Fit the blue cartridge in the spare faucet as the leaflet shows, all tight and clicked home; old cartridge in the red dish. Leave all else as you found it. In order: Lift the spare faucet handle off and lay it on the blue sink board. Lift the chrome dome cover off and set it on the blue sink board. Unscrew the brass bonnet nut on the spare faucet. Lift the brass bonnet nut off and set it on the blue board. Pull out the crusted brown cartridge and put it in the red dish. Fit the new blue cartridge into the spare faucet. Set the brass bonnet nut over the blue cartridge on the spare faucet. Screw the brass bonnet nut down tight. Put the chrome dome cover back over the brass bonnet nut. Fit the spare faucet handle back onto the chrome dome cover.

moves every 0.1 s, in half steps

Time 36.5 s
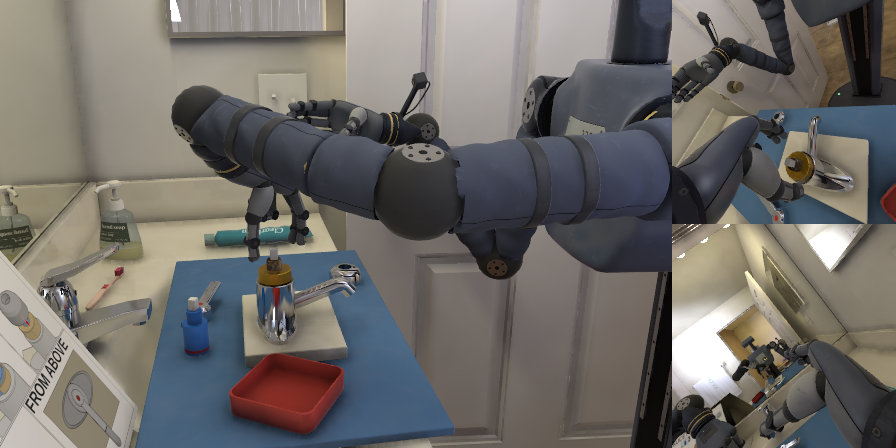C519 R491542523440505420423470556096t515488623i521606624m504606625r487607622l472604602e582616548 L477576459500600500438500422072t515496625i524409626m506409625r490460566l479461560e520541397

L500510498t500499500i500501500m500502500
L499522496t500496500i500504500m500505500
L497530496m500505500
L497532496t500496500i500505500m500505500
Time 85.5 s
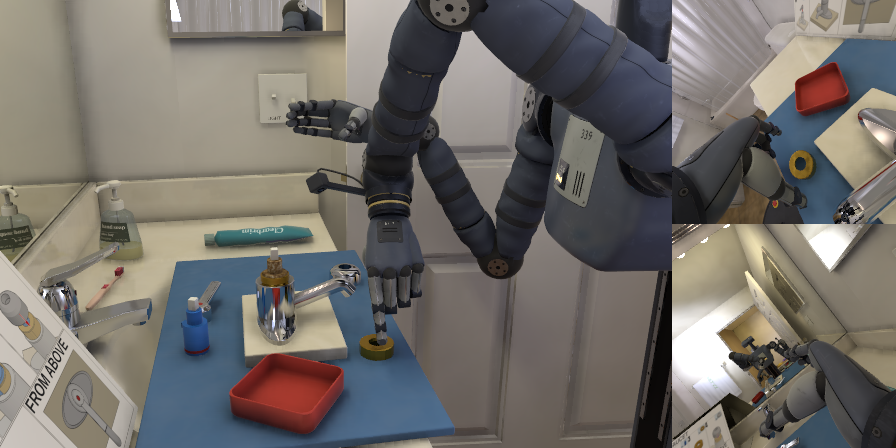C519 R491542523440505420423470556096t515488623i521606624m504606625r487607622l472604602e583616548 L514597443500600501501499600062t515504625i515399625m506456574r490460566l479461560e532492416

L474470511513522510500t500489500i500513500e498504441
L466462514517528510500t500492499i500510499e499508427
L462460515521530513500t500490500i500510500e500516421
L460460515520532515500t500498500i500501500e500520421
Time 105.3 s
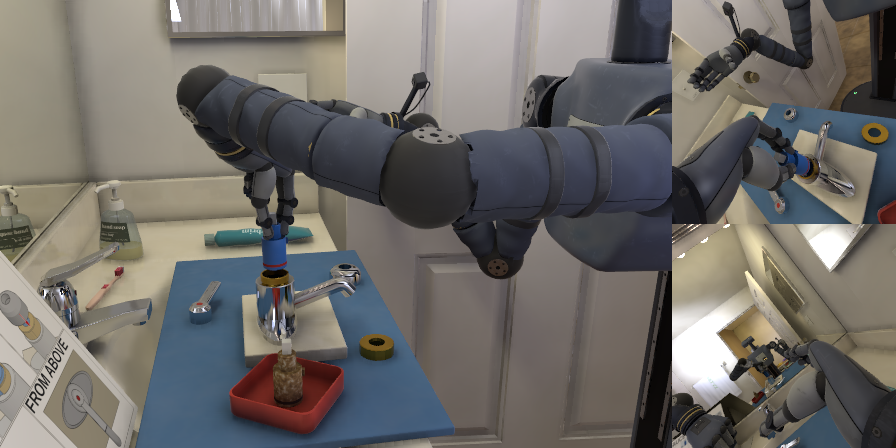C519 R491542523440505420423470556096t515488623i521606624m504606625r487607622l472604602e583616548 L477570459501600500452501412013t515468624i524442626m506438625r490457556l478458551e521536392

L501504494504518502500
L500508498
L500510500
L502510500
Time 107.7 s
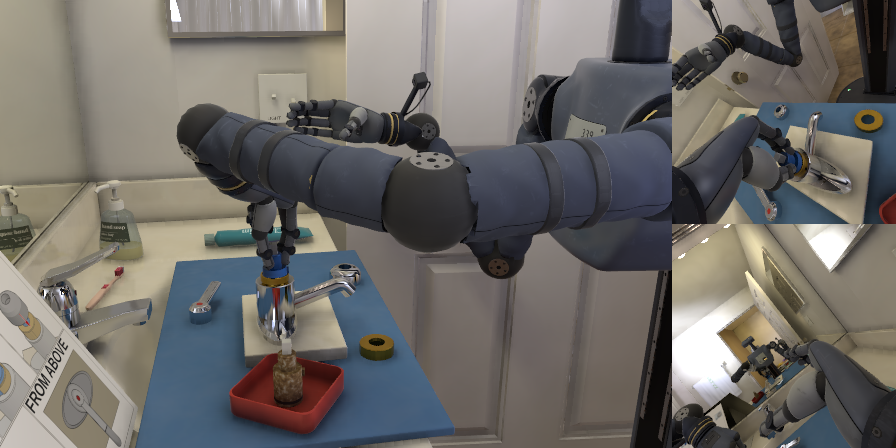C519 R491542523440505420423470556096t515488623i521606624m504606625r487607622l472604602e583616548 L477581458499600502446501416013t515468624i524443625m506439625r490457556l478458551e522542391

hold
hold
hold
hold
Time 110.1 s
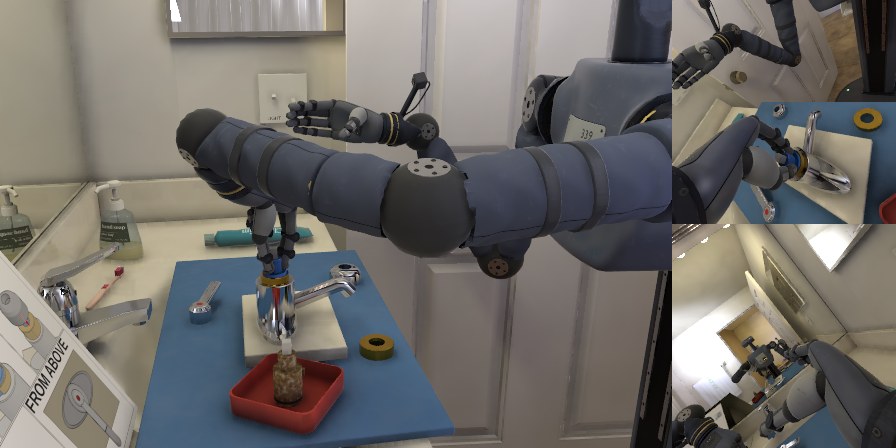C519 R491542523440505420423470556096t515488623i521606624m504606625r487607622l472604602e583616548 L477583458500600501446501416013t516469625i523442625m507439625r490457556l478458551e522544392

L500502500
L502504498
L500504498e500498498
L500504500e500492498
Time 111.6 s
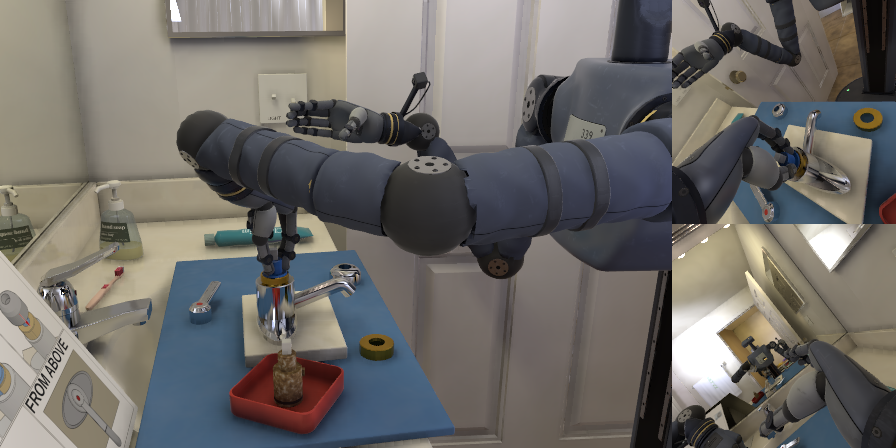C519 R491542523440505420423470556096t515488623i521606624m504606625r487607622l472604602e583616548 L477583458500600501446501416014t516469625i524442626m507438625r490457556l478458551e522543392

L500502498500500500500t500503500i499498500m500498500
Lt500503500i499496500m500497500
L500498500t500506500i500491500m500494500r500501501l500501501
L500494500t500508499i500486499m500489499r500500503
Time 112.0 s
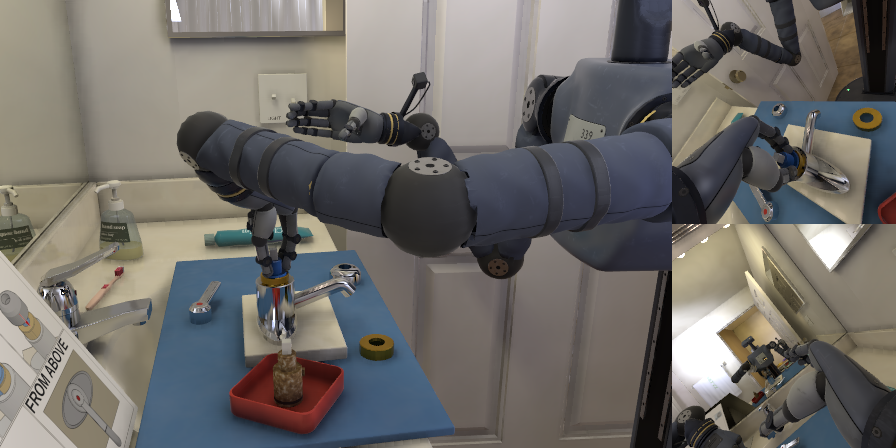C519 R491542523440505420423470556096t515488623i521606624m504606625r487607622l472604602e583616548 L477584458500600501446501416022t515473625i523437626m507434625r490457556l478458551e522543391

L500488500t500506500i501490500m500493500r500501504l501502505
L500478500t500503500i501496500m500497500r500503505l501501503
L500468500r500502506l501501506
L502464500i500501500m500501500
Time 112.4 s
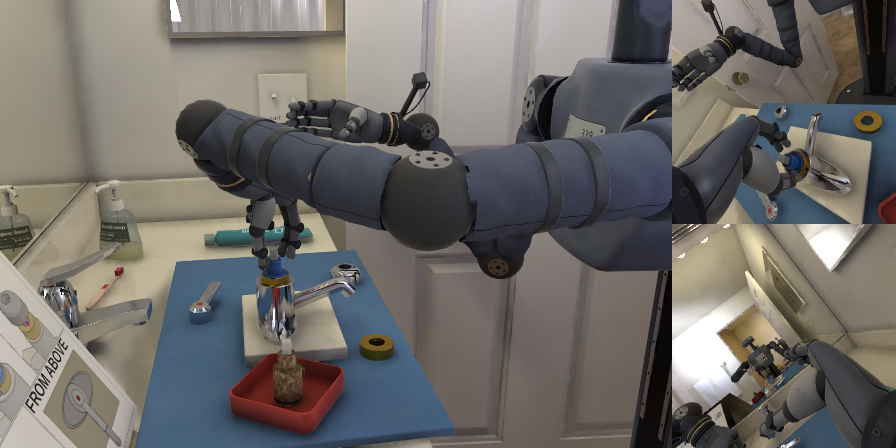C519 R491542523440505420423470556096t515488623i521606624m504606625r487607622l472604602e583616548 L477579458500600501446501416036t515479625i524428626m507427625r490460562l479460555e521541392

L500466502r500499503l500501504
L500476502r500500502l500500502
L500486500
hold
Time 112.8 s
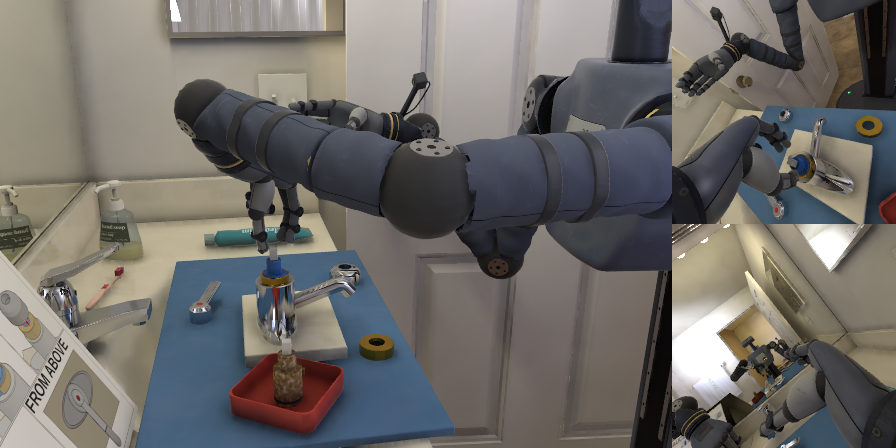C519 R491542523440505420423470556096t515488623i521606624m504606625r487607622l472604602e583616548 L477574458500600501446501416036t515479625i524428626m507428625r490460566l478461559e521539392

hold
hold
L511502495502492500500t500508500i500492500m500492501
L521506491506484499500t500516500i500483500m500484501
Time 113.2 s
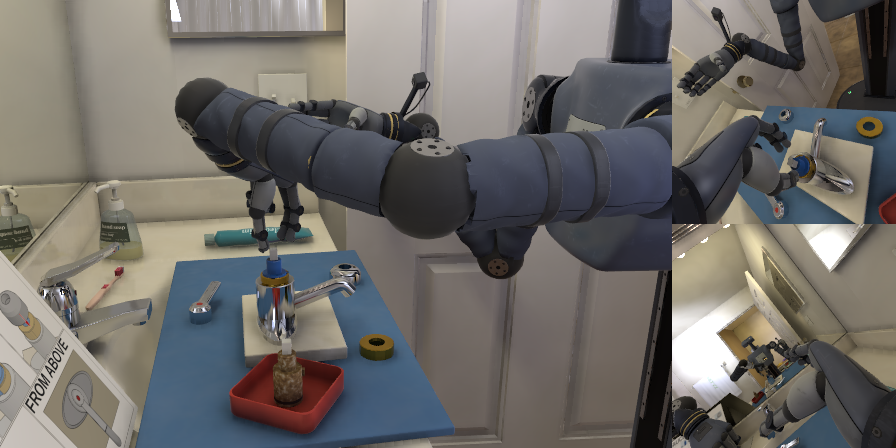C519 R491542523440505420423470556096t515488623i521606624m504606625r487607622l472604602e583616548 L478574458500600502448501415038t515480625i524427626m507426625r490460566l478461560e522539390

L530510484510476499500t500517500i500483500m500483500e525514429
L537512481510468499500e535520418
L541512479510466499500e541522417
L543512481512466500500
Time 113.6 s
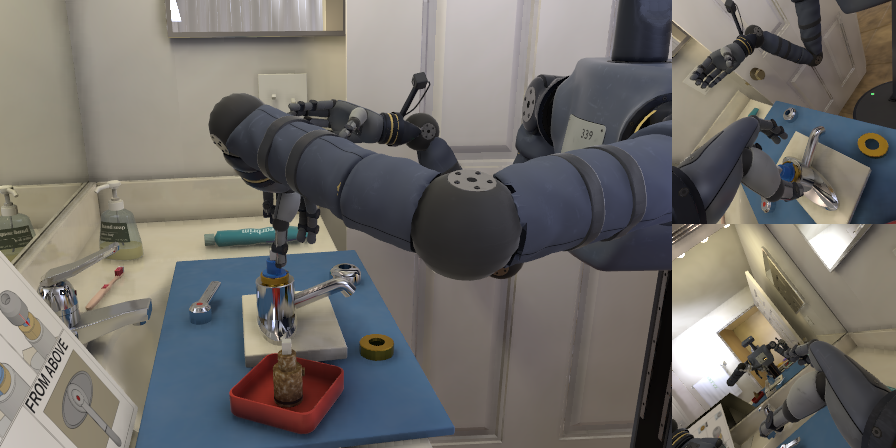C519 R491542523440505420423470556096t515488623i521606624m504606625r487607622l472604602e583616548 L485576455499600509468508406071t515496625i524410626m507410625r490460566l478461560e529543374

L542510483512466500500
L543512481512466500500
L541512481512466500500
L543514481512466498500
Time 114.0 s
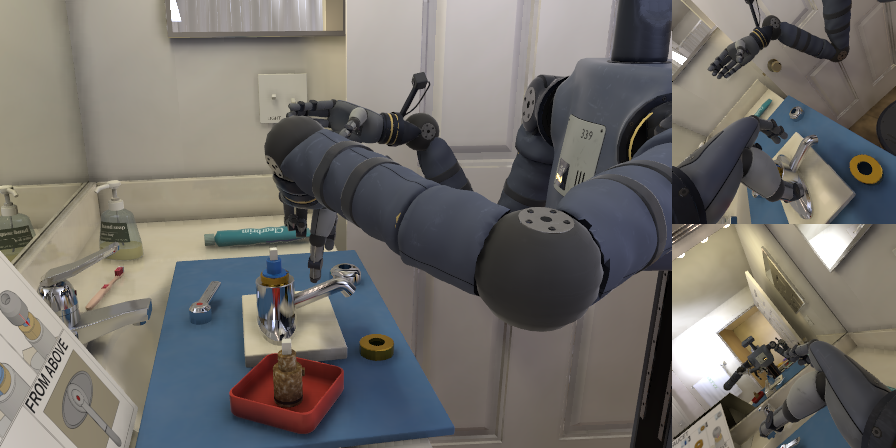C519 R491542523440505420423470556096t515488623i521606624m504606625r487607622l472604602e583616548 L494579451495598517493516402072t515497625i524410626m507409625r490460566l478461560e540547359

L545518482508466497500
L545524480504466497500
L547532480499466496500e550488456
L547542480491468493500
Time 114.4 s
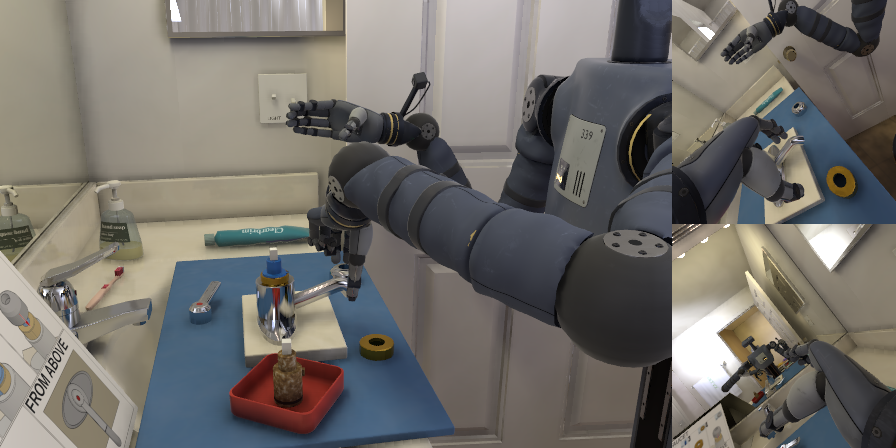C519 R491542523440505420423470556096t515488623i521606624m504606625r487607622l472604602e583616548 L504584447493598518519519404072t515497625i524410626m507409625r490460566l478461560e552547348

L543552481483474490500
L536558485477478487500
L528550487479482489500
L521536491485482492500
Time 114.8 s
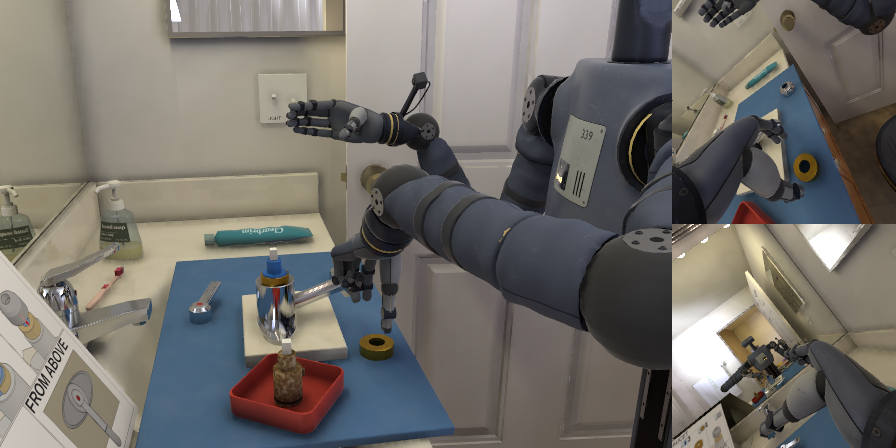C519 R491542523440505420423470556096t515488623i521606624m504606625r487607622l472604602e583616548 L512595443499600504536504407072t515497625i524410626m507409625r490460566l478461560e554547346

L513520494491460495500e499514504
L506508497494432497500
L502502500498416500500
L500498502500408500500
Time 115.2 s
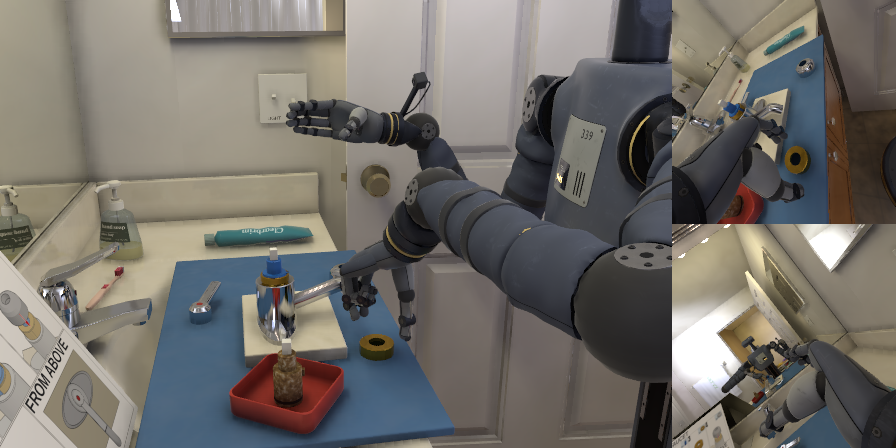C519 R491542523440505420423469556096t515488623i521606624m504606625r487607622l472604602e583616548 L515598442501600499573499431072t515497625i524410626m507409625r490460566l478461560e553550348

L498498502500402502500
L498498502498396502500
L498500502498392500500e421530593
L500500502498390500500e416500602
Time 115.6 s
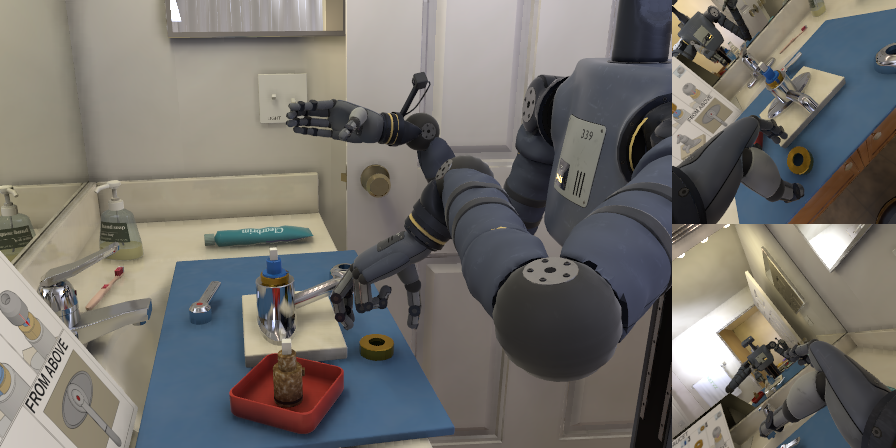C519 R491542523440505420423470556096t515488623i521606624m504606625r487607622l472604602e583616548 L514598442501600501600499501072t515497625i524410626m507409625r490460566l478461560e540557361

L500500502498392500500e418456602
L500498502496396499500e425410597
L500498500494400499500e440394591
Re498500502 L500498498496398499500e459408583
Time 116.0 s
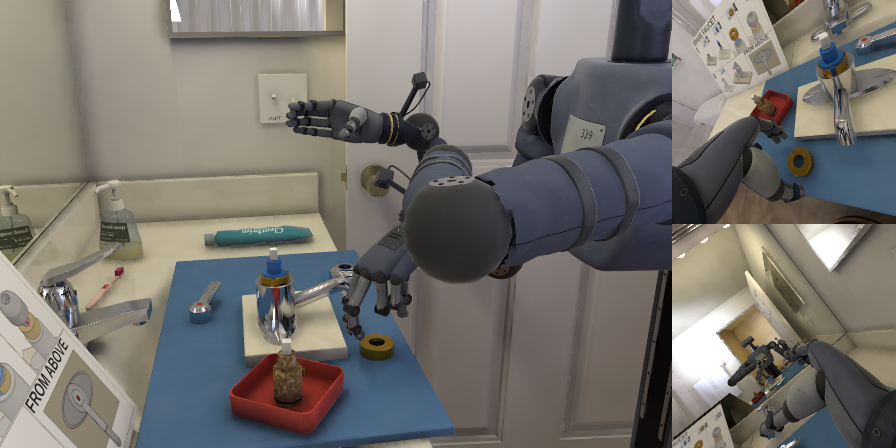C519 R491542523440505420423470556096t515488623i521606624m504606625r487607622l472604602e583616548 L514598442500600501571499571072t515497625i524410626m507409625r490460566l478461560e525542381

L500498498496394498500e475432571
L498498498498412498500e486464545
L498498500498454498500
hold
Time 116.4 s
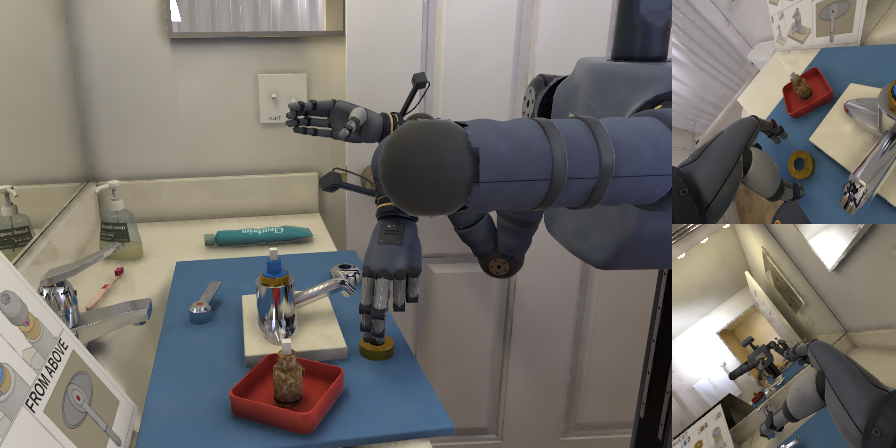C519 R491542523440505420423470556096t515488623i521606624m504606625r487607622l472604602e583615548 L514598442500600500519500598072t515497625i524410626m507409625r490460566l478461560e522534391

hold
hold
L500510502500504500500t500499500i500501500m500503500e499494504
L498522504500508500500t500496500i500504500m500505500e499492510
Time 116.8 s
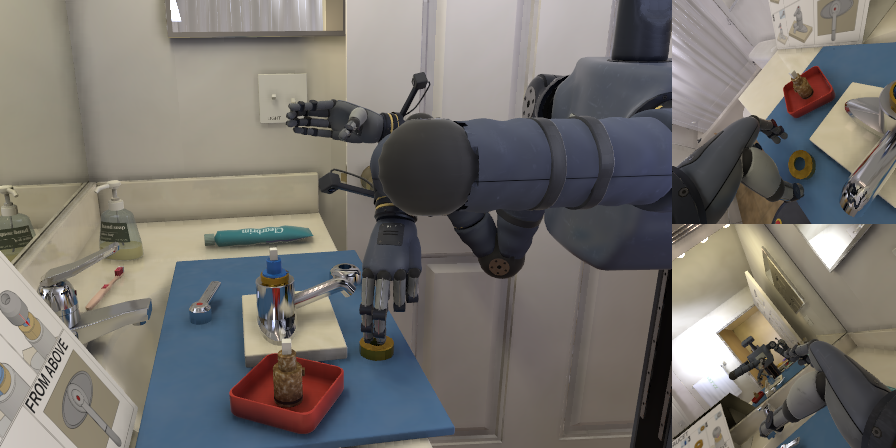C519 R491542523440505420423470556096t515488623i521606624m504606625r487607622l472604602e583615548 L514599442501600500520500598072t515497625i524410626m507410625r490460566l478461560e521533392

Re498502502 L495530505500510500500m500505500e498488512
L497532508502512500500i500504500m500505500e498486516
Re504496499 L499528506502512500500t500497500i500504500m500505500e498486512
L500524500500510500500t500497500i500504500m500505500e499488510
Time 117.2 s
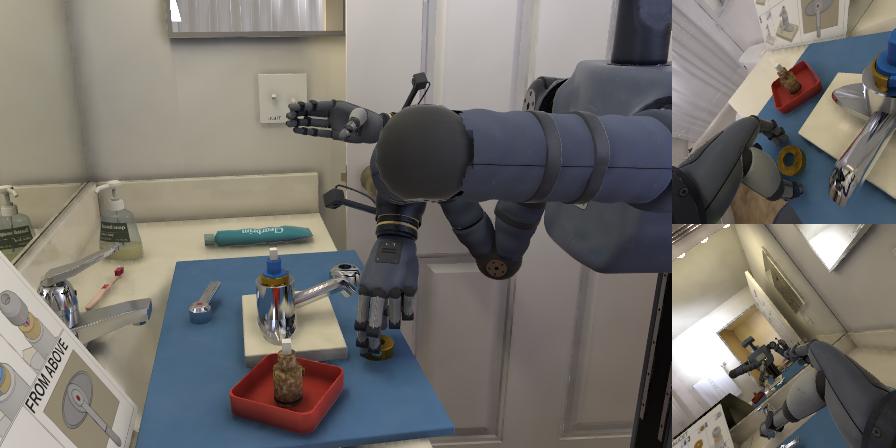C519 R491542523440505420423470556096t515488623i521606624m504606625r487607622l472604602e582616548 L513606444500600500528500596062t515493625i524415626m507416625r490460566l478461560e521531395

L500516498500506500500t500497500i500504500m500505500e499488508
L500510500500504500500t500497500i500505500m500505500e499490506
L500504502t500496500i500505500m500505500e499492504
Li500505500m500505500
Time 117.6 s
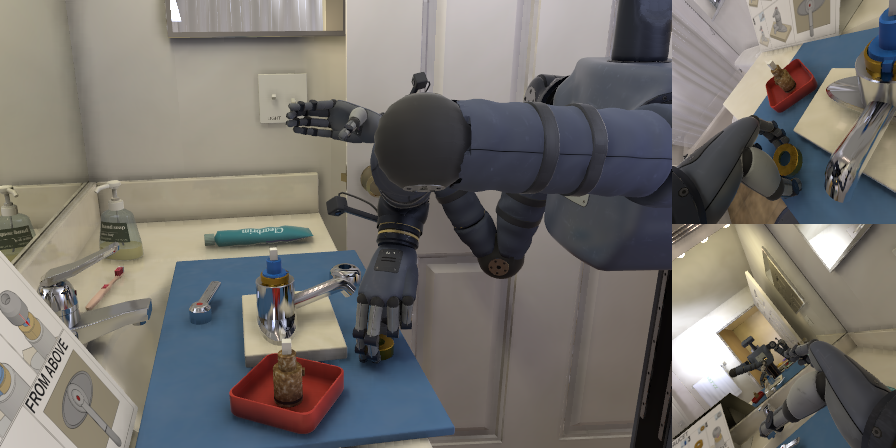C519 R491542523440505420423470556096t515488623i521606624m504606625r487607622l472604602e583616548 L513608444500600500531500595053t515489625i524421626m507422625r490460566l478461560e521529396

Lt500496500i500505500m500499500
Lt500496500i500506500m500498500
Lt500496500i500506500
Lt500495500i500506500
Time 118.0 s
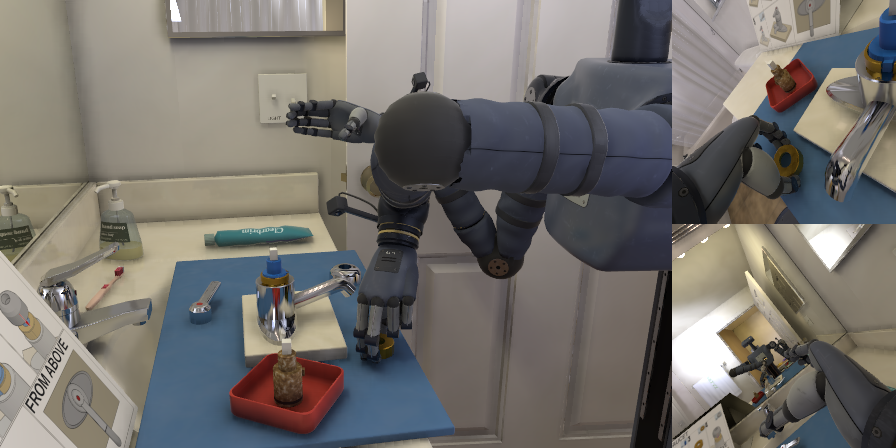C519 R491542523440505420423470556096t515488623i521606624m504606625r487607622l472604602e583616548 L513608444500600500531500595047t515485625i524426626m507422625r490460566l478461560e521528396

Lt500497499i500503499m500502499
Lt500490499i499506499m500506499r500500498l500500498
Lt501484497i499509498m500508498r500500497l501500497
Lt501483497m499507498
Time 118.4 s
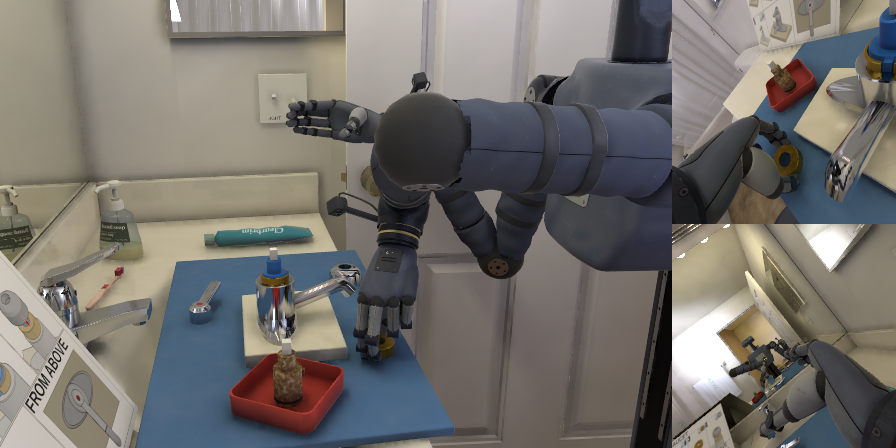C519 R491542523440505420423470556096t515488623i521606624m504606625r487607622l472604602e583616548 L513608444500600500531500595043t515483624i524426626m507425625r490460564l478461558e521529396

L500498500t502482497i499512498m499508499r500500497l501499497
L500484500m500508498r500500497e502476500
L500466500l500500498e505452505
L498448502500498500500r500500497l500500498e510436501
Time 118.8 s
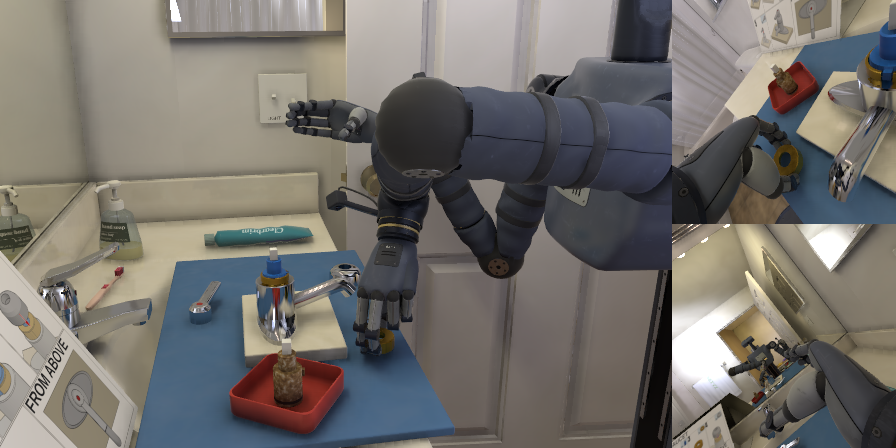C519 R491542523440505420423470556096t515488623i521606624m504606625r487607622l472604602e583615548 L513605444500600500531500595042t515483624i524427626m507425625r490460561l479460555e521524397

L492434503500496500500e515426506
L472424511500490500500r500499497l500499498e517432510
L455422518500482500500
L444424525500476500500e504480517
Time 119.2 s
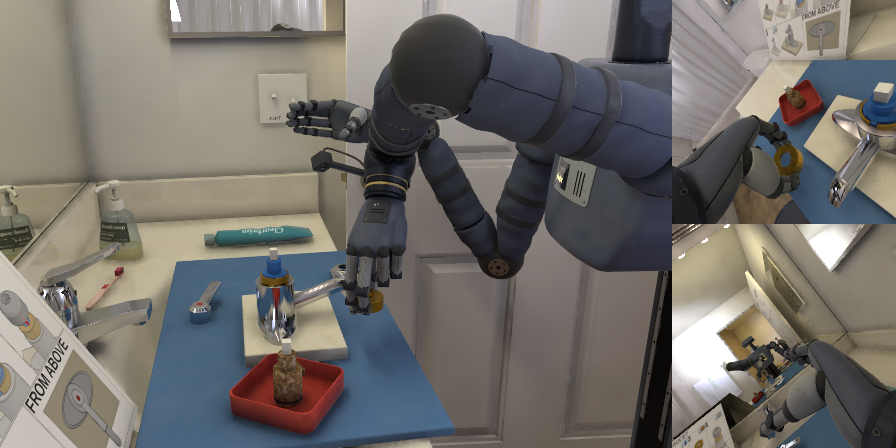C519 R491542523440505420423470556096t515488623i521606624m504606625r487607622l472604602e583616548 L508589446500600500524500597042t515483624i524427626m507426625r490459558l478459553e524510399

L438426524500472500500r500499498l500499498e499490524
L434430526500472500500
L430438529500472500500
L423462534500472500500r499498499
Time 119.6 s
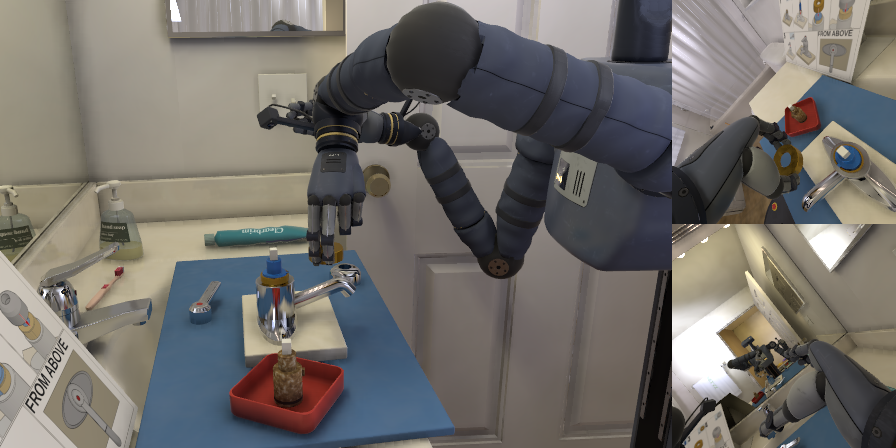C519 R491542523440505420423470556096t515488623i521606624m504606625r487607622l472604602e583616548 L493574451501600500503500600042t515483624i524427626m507426625r490458556l478458551e524508406

L416486538500474500500
L425500531500478502500
L443506523500484502500
L470506512500492502500
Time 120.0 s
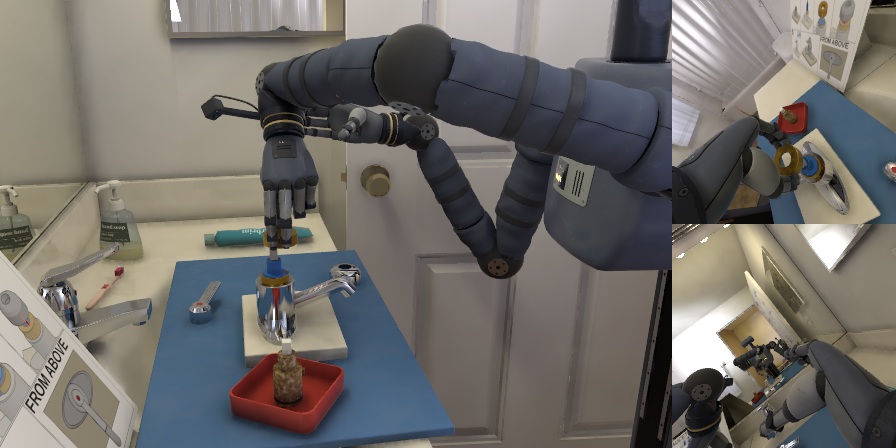C519 R491542523440505420423470556096t515488623i521606624m504606625r487607622l472604602e583616548 L477572458501600500486500599042t515483624i524427626m507426625r490457556l478458551e522514422

hold
hold
L500500498
hold
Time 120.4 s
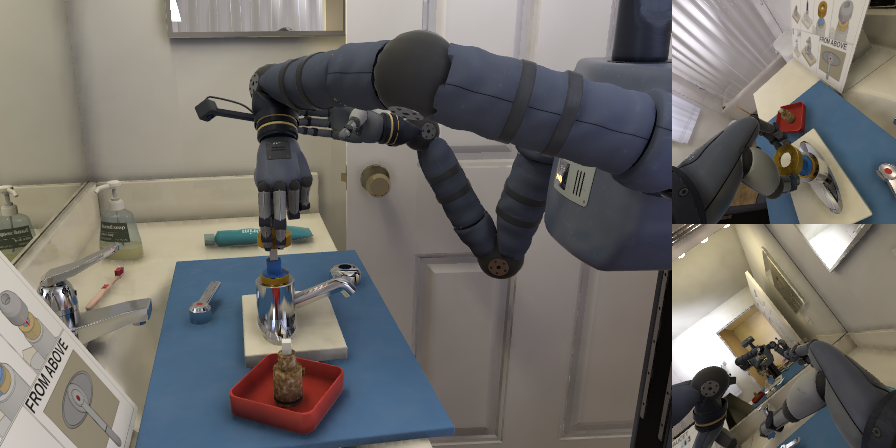C519 R491542523440505420423470556096t515488623i521606624m504606625r487607622l472604602e583616548 L476573458501600500485500599042t515483624i524427626m507426625r489457556l478458551e522515423

hold
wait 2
L498502500
L496504499
L498508500t503482497
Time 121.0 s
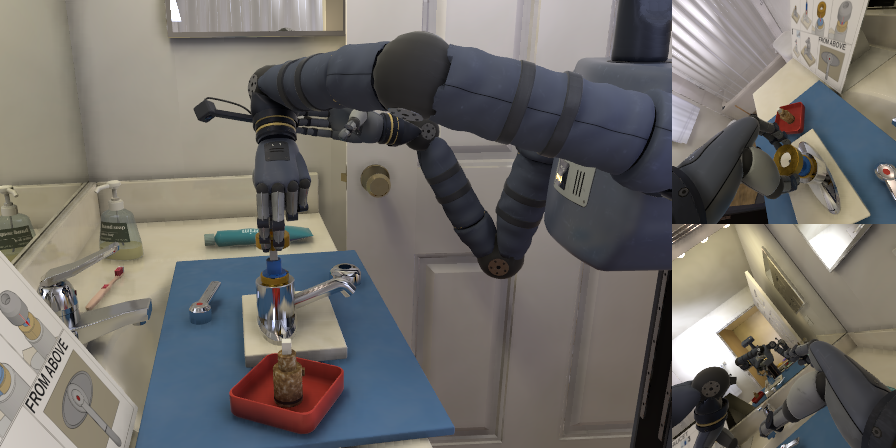C519 R491542523440505420423470556096t515488623i521606624m504606625r487607622l472604602e583616548 L476573458500600500485500599042t515483624i524427626m507426625r489457556l478458551e522515423

L500510500
L500510500
L500510500
L500512500e496514498
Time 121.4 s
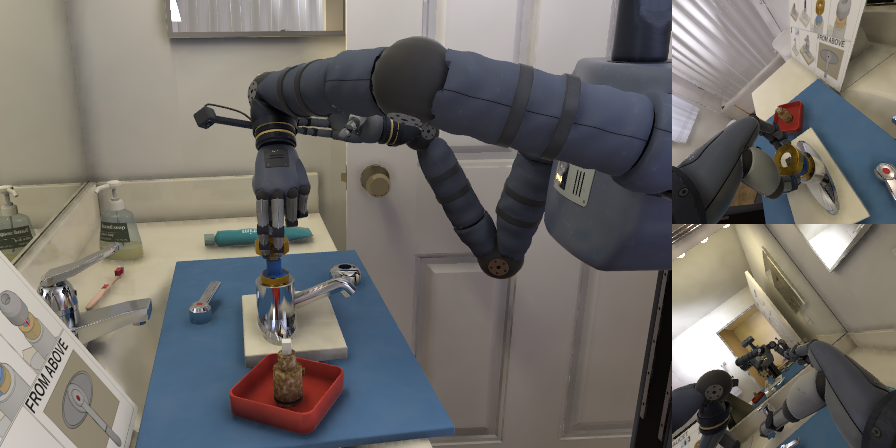C519 R491542523440505420423470556096t515488623i521606624m504606625r487607622l472604602e583616548 L476576459500600500485500599042t516483624i524427626m507426625r489457556l478458551e521517423

L502512500
L500510500
L500510500
L502512500e496514498
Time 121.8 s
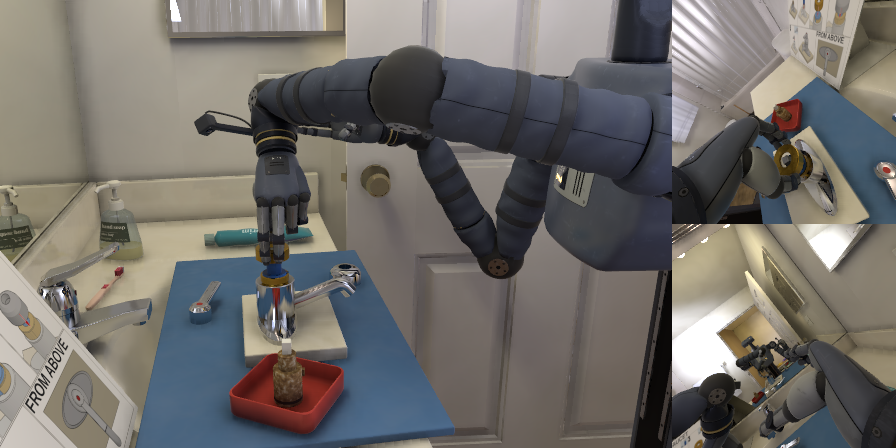C519 R491542523440505420423470556096t515488623i521606624m504606625r487607622l472604602e583616548 L476579459500600500485500599042t516483624i524427626m507426625r489457556l478458551e521519423

L502512500e496514498
L500510498e496512498
L500510500
L500510500
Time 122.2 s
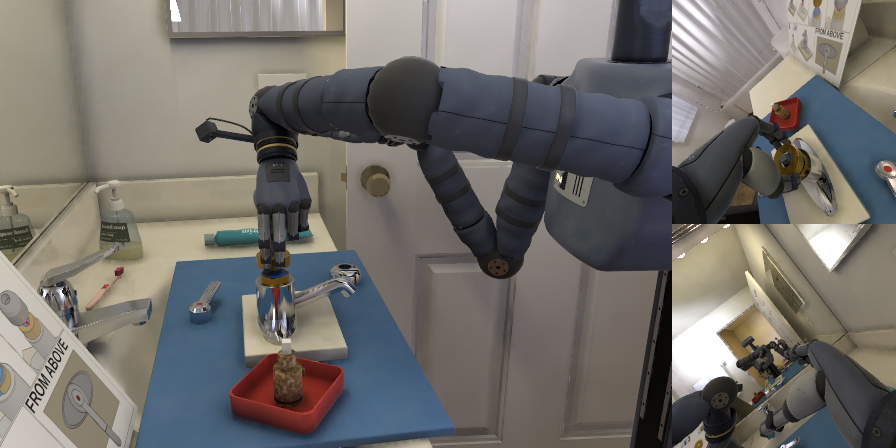C519 R491542523440505420423470556096t515488623i521606624m504606625r487607622l472604602e583616548 L476581459501600500485500599042t516483624i524427626m507426625r489457556l478458551e520522422

L500512500
L500512500
L500512500e499514496
L500510500t500482497
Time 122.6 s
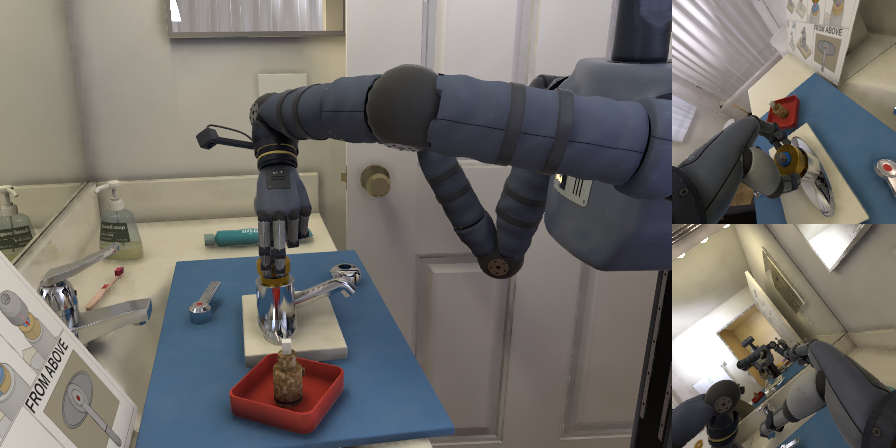C519 R491542523440505420423470556096t515488623i521606624m504606625r487607622l472604602e583616548 L476584459501600500485500599042t516483624i524427626m507426625r489457556l478458551e520524422

L500510498
L500510500
L500512500
hold
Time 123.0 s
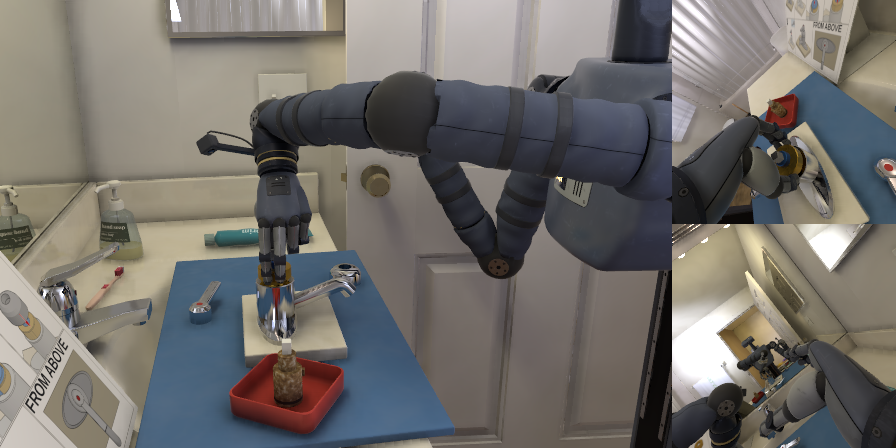C519 R491542523440505420423470556096t515488623i521606624m504606625r487607622l472604602e583616548 L476586458500600500485500599042t515483624i524427626m507426624r489457556l478458551e520525422

hold
hold
L500504500500512500500e497510490
L500504500500532500500t503483497
L498504502502562500500e502468466
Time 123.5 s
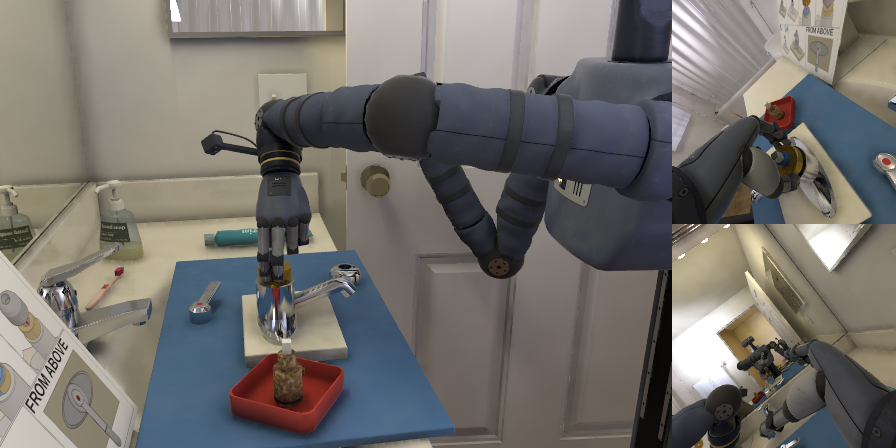C519 R491542523440505420423470556096t515488623i521606624m504606625r487607622l472604602e583616548 L476586459500600500496500600042t515483624i524427626m507426624r489457556l478458551e519526420

L498504500502588500500e508442453
L500504500500600500500
L500504500500602500500
L500504498500604498500
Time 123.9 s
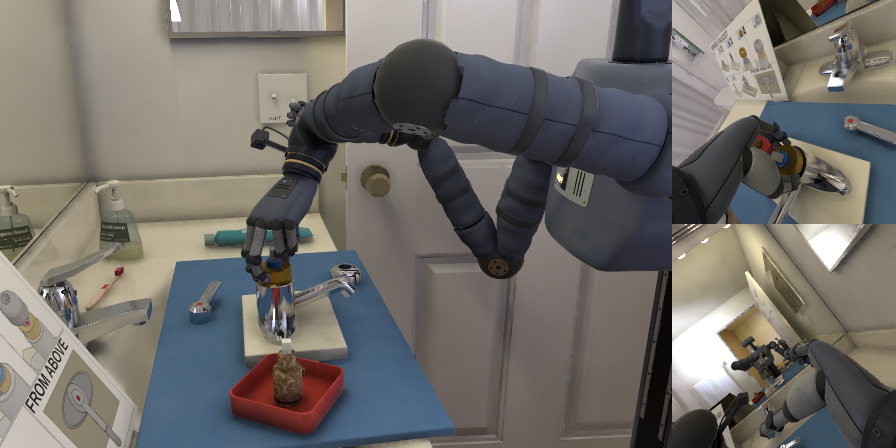C519 R491542523440505420423470556096t515488623i521606624m504606625r487607622l472604602e583616548 L476586459500600500561500579042t516483624i524428626m506426624r489457556l478458551e521516407

L500504498500604498500t501483497m500506499
L500504498500602500500
L500504498502602500500e524502408
L500504498502604500500
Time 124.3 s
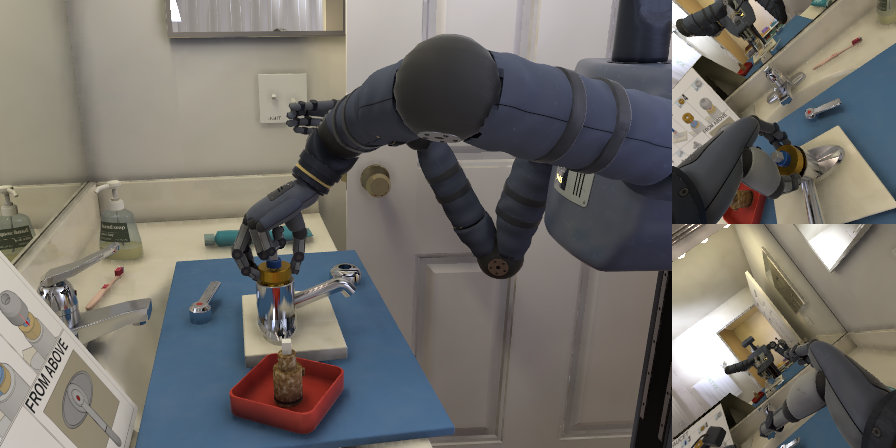C519 R491542523440505420423470556096t515488623i521606624m504606625r487607622l472604602e583616548 L476586459500600500599500515042t517484624i524428626m507427624r489457556l478458551e525515388

L501504496500602500500e529512419
L501504496500592500500
L499504496502582498500t498483497m500505499
L499504496502576498500
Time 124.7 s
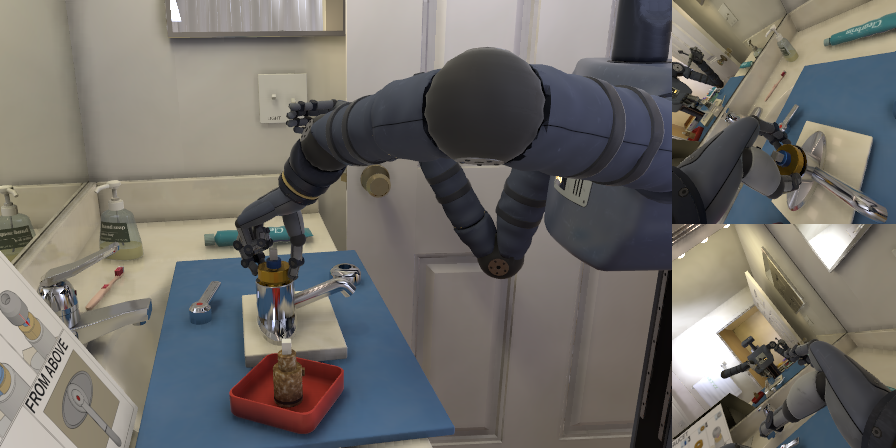C519 R491542523440505420423470556096t515488623i521606624m504606625r487607622l472604602e583616548 L476586459501600500585499448042t518483624i524427626m507426624r489457556l478458551e530519375

L499504496502572500500
L499504496500570500500
L497504496500572500500e493576493
L497504496500578500500e485606506
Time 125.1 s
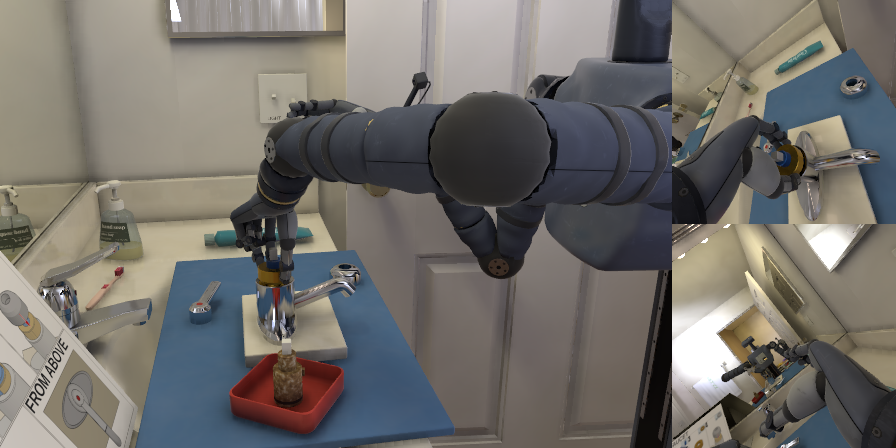C519 R491542523440505420423470556096t515488623i521606624m504606625r487607622l472604602e583616548 L476586459500600500546500411042t517483624i524427626m507426625r489457556l478458551e530529372

L497504494500582498500e482598528
L495506495500590498500
L495506495500598498500
L497504496500602498500
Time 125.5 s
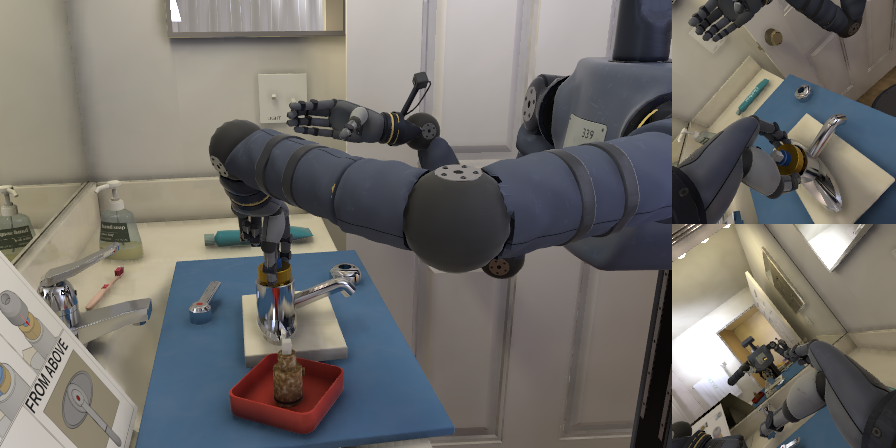C519 R492542523440505420423469556096t515488623i521606624m504606625r487607622l472604602e583615548 L476586459500600500482500402042t517482624i525426626m507425625r489457556l478458551e525543382

L496506498500600498500t498485497m500507498
L496504498500566500500
hold
hold
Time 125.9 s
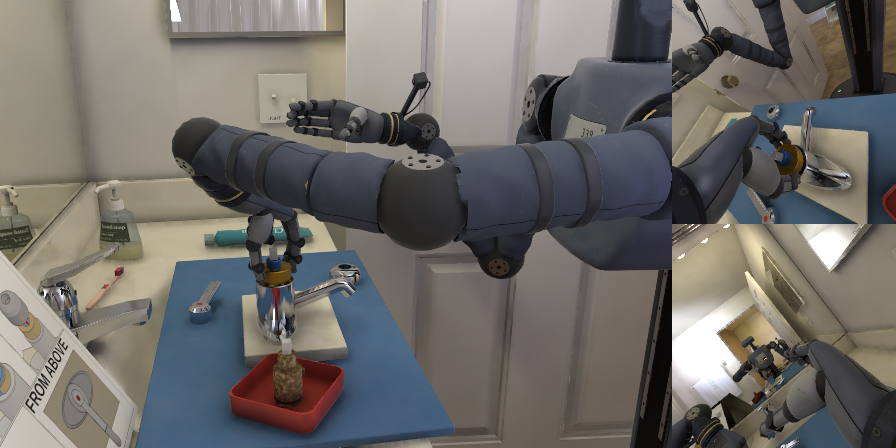C519 R491542523440505420423470556096t515488623i521606624m504606625r487607622l472604602e583616548 L476586459500600501438501421042t517482624i525426626m507425625r489457556l478458551e521544396

hold
Lt499488498i498510498m500506499
L496502499498494500500t500496500i499504500m500502500
L496500501500488500500t500501500i500499500m500499500e502490488
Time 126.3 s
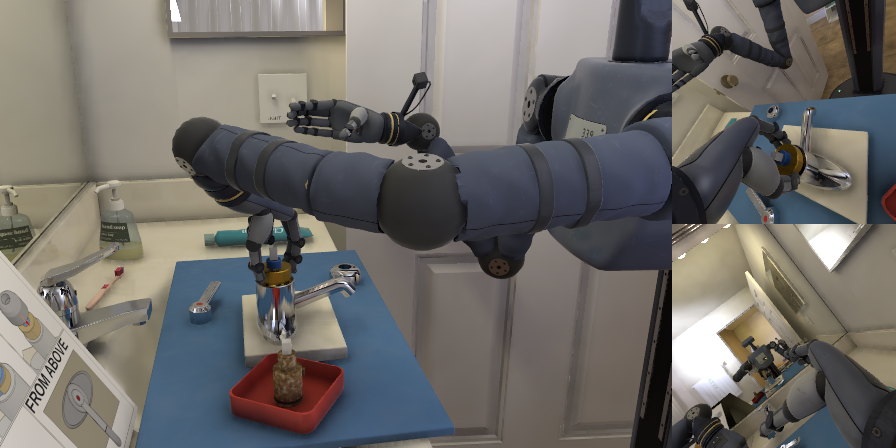C519 R491542523440505420423470556096t515488623i521606624m504606625r487607622l472604602e583616548 L476586459500600500439500420042t516483624i525426626m507425625r489457556l478458551e521544396

L496500501500476500500t500502500i500498500m500498500
L496498501498444500500t500503500i500497500m500497500
L498498500500414500500t500504500i500497500m500496500
L500498498500400500500t500506500i499492499m500495500r500501502l500501501
